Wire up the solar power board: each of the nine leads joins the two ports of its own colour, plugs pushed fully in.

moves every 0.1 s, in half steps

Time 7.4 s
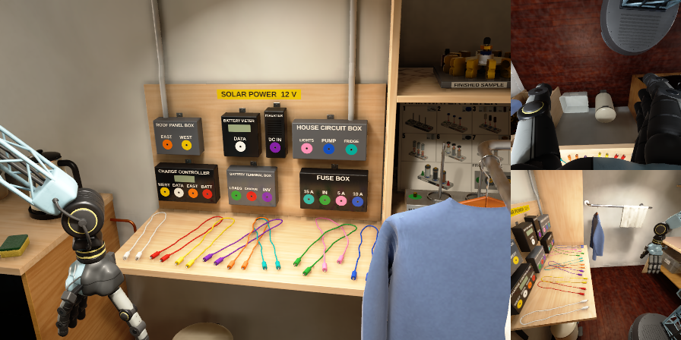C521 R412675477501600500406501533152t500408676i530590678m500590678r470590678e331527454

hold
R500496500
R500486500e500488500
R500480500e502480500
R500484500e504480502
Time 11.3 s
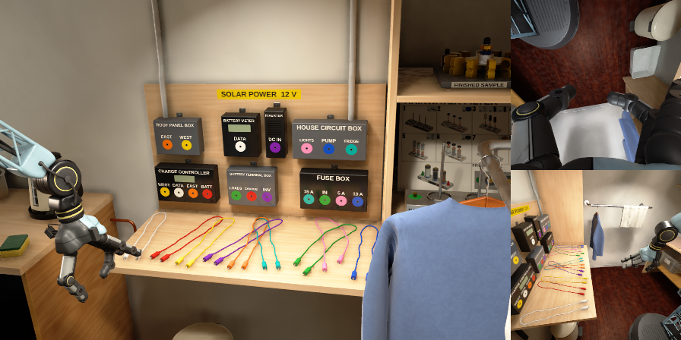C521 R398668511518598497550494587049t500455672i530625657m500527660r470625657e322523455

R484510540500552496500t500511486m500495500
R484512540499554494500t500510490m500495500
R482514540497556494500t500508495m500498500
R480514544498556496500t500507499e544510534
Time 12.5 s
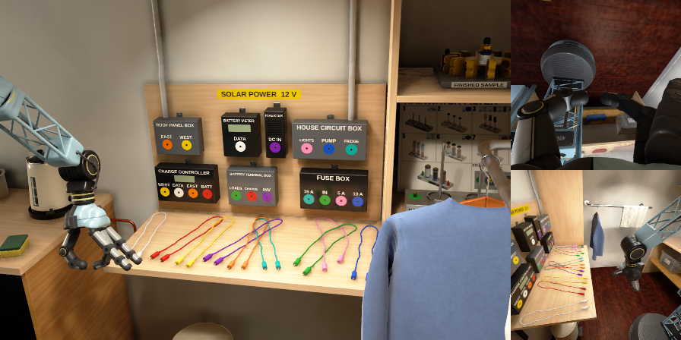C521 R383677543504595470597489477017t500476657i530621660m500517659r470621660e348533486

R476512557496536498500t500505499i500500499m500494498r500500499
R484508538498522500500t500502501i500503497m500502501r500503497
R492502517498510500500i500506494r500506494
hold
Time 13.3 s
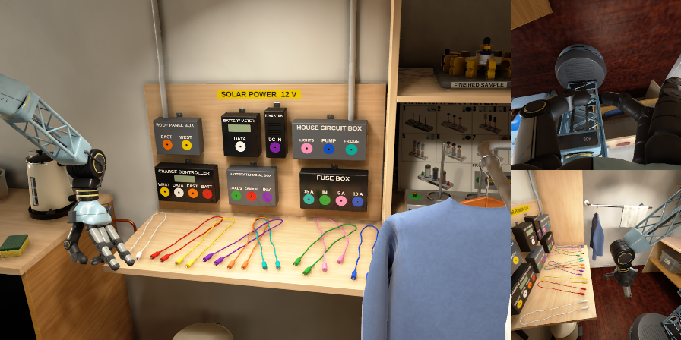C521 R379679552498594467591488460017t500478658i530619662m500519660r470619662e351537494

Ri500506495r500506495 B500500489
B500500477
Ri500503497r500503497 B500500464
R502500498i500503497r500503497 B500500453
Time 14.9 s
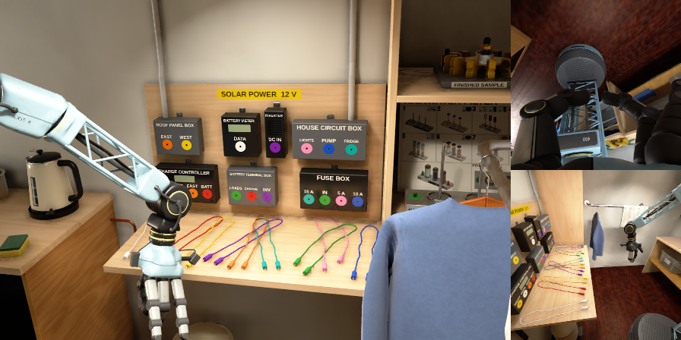C521 R435679487479594474550488414017t500478658i530625657m500519660r470625657e378537457

R498500502 B500500464
B500500476
B500500488
R500498504 B504500497
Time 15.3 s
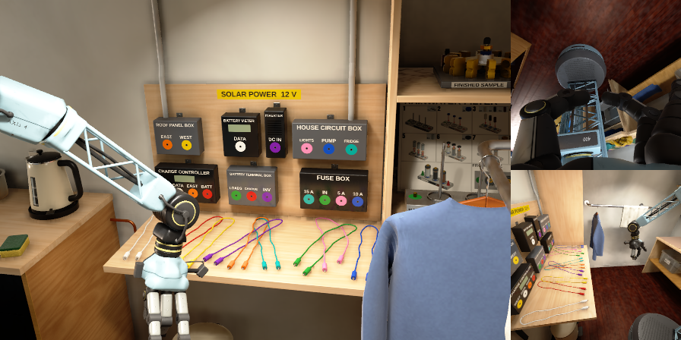C521 R439679478477594476543488411017t500478658i530625657m500519660r470625657e380537452

B511500501
B522500501
R502502500 B532500501
B542500501
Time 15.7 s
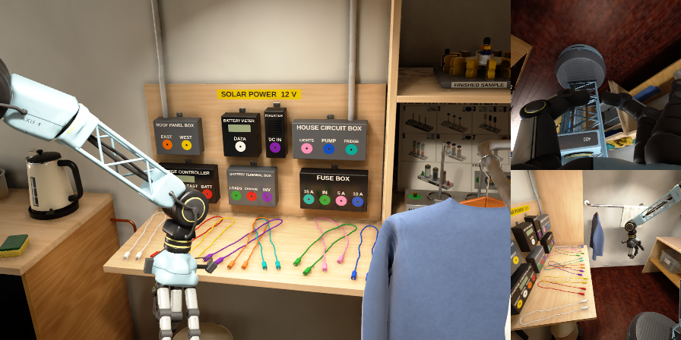C521 R444679481477594476543488411017t500478658i530625657m500519660r470625657e386537456

B550500501
B558500500
B564500500
B569500500
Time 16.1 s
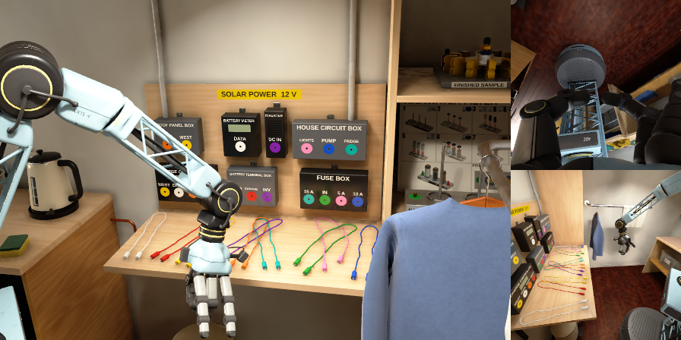C521 R465679493477594476543488411017t500478658i530625657m500519660r470625657e405537467

B572500500
B574500500
B575500500
B574500501
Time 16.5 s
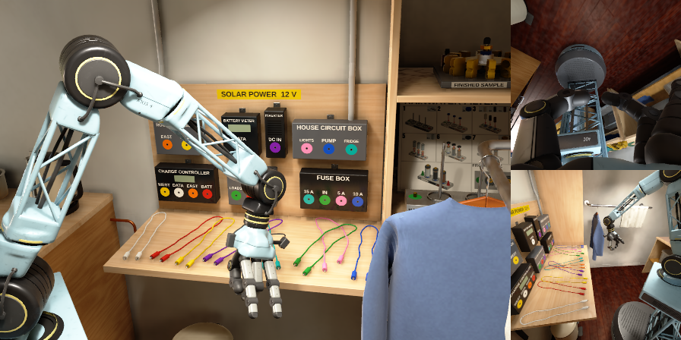C521 R490679508477594476543488411017t500478658i530625657m500519660r470625657e431537482

B572500500
B567500500
B562500500
B555500501
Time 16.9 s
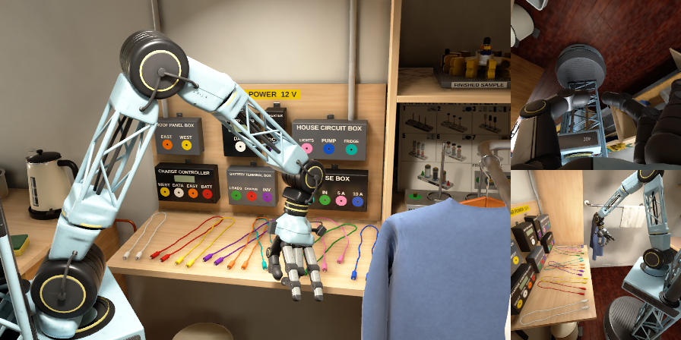C521 R514679522477594476543488411017t500478658i530625657m500519660r470625657e454537496

B547500500
B538500500
B529500500
B518500500
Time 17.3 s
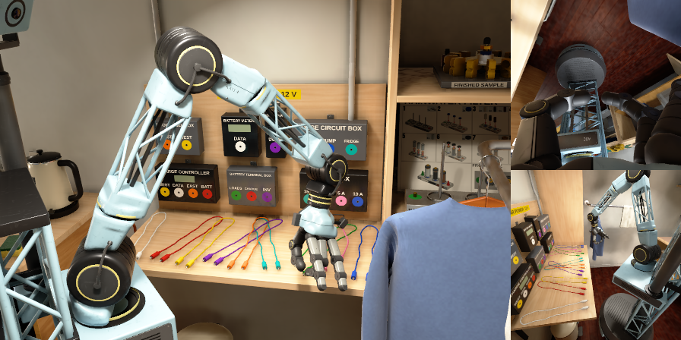C521 R528679531477594476544488411017t500478658i530625657m500519660r470625657e469537504

B508500501
B501500506
B500500516
B500500528
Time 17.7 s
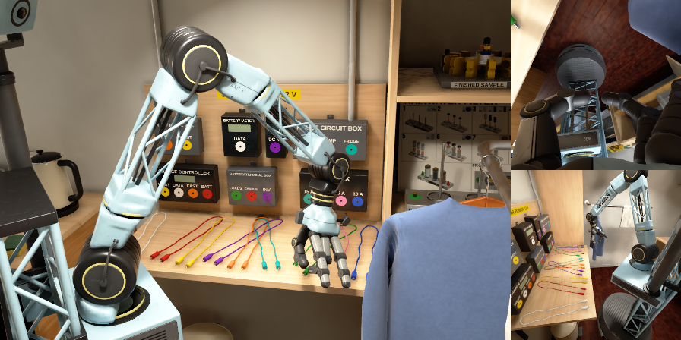C521 R529679533477594476544488411017t500478658i530625657m500519660r470625657e470537507

R498500502 B500500541
R498500502 B499500551
B500500561
R500500502 B500500568
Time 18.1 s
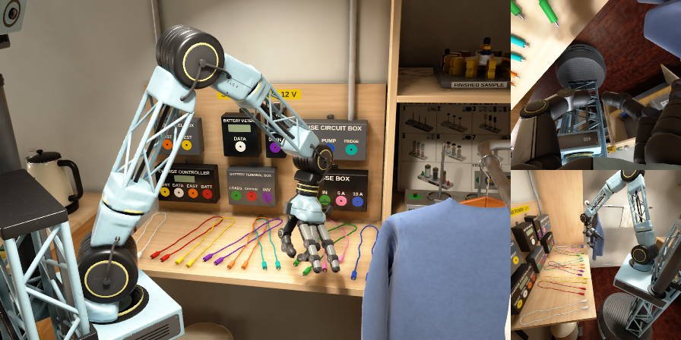C521 R521679550481594473556488418017t500478658i530625657m500519660r470625657e467537516

B500500574
R498500502 B500500577
B500500579
B500500579
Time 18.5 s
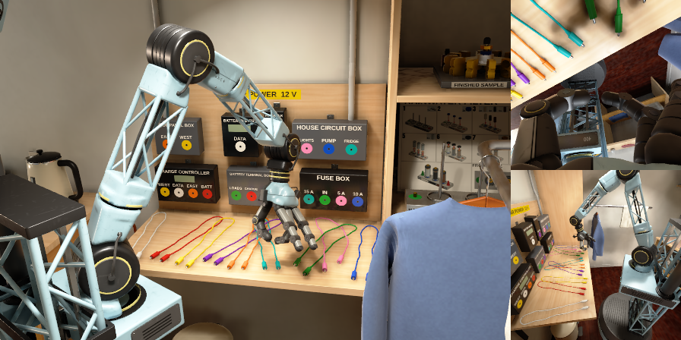C521 R505679575487594469572488432017t500478658i530625657m500519660r470625657e459537529

B500500577
B500500573
B500500567
B500500559
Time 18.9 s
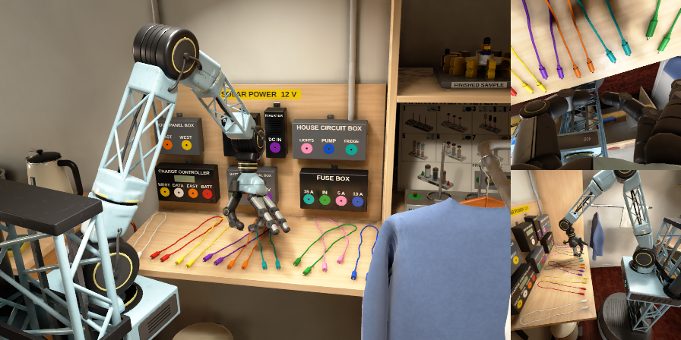C521 R485679595494594467585487448017t500478658i530625657m500519660r470625657e449537541

B500500549
R502500498 B500500538
B500500526
B500500514
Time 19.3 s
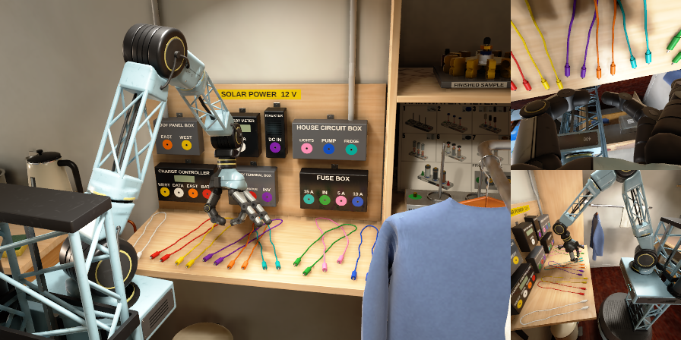C521 R472679603498594467590487458017t500478658i530625657m500519660r470625657e443537546

R504500498
hold
hold
hold
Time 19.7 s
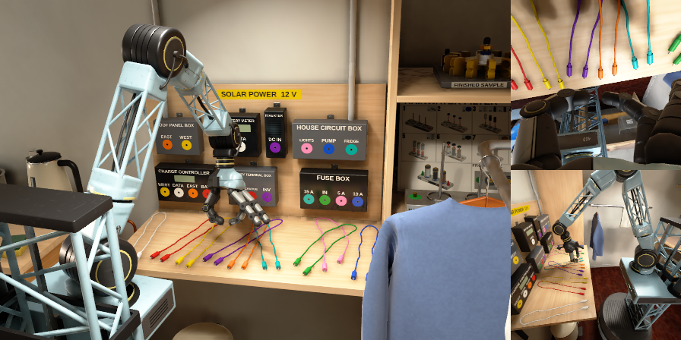C521 R471679604498594467590488459017t500478658i530625657m500519660r470625657e443537546

R502510496
R505522489
R508540481
R509552473
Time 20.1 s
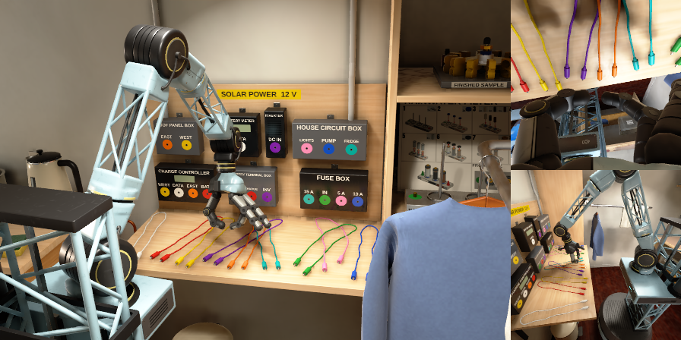C521 R472683602498594467590488459017t500478658i530625657m500519660r470625657e444538547

R511562469
R511560471
R510546479
R505528485
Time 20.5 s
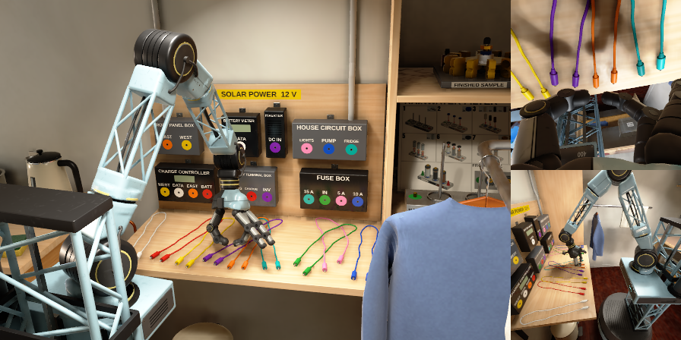C521 R475695596498594466590488459017t500478658i530625657m500519660r470625657e448541550

R501512494
R500506496
hold
hold
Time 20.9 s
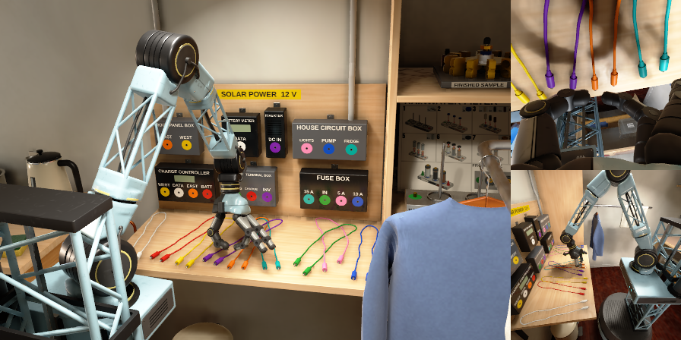C521 R475697595498594467590488459017t500478658i530625657m500519660r470625657e449542551

R500500500
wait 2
R500506502504502498500
R502516504509504493500
R505528508515508486500
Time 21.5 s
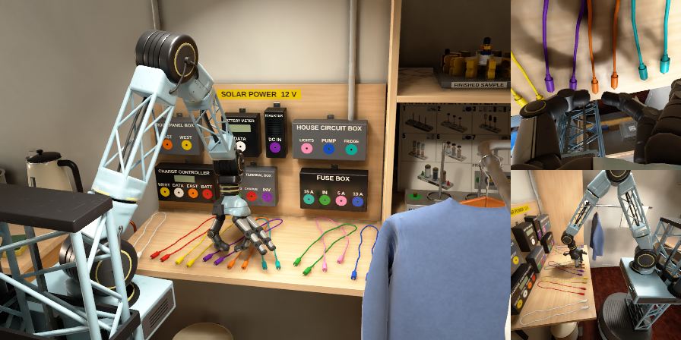C521 R475699596500596470589487457017t500478658i530625657m500519660r470625657e448541551

R505536510518510484500
R503540506515508486500e495502511
R502538504511504489500e501508514
R502532500505502493500
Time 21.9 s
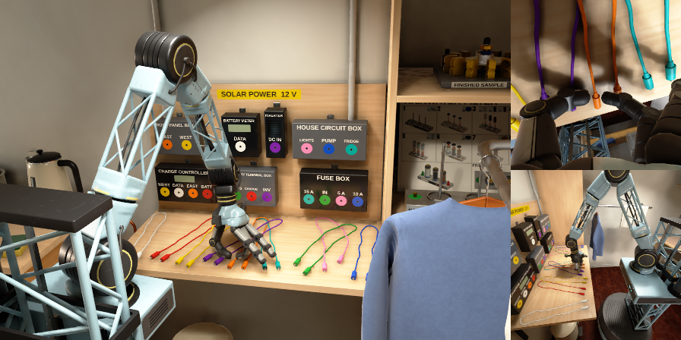C521 R476707597507597479586483451017t500479658i530625657m500519660r470625657e448542553

R500526498
Rt500499500
R498512496t500501501m500498500
Rt500503501m500495500
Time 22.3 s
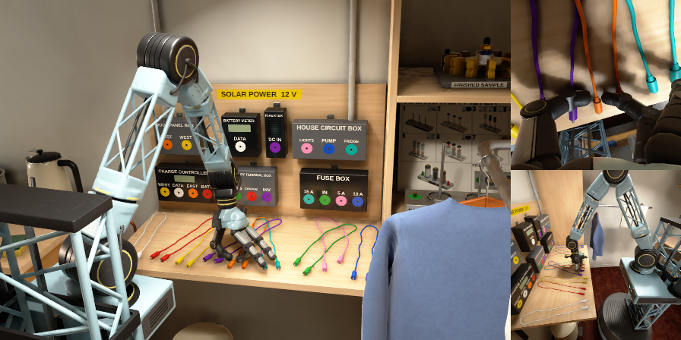C521 R476709598507598480585484451014t500481656i530625657m500519660r470625657e448543554

hold
Rt500503502m500495500
R501506494t500503502m500495500
Rt500498501m500495500
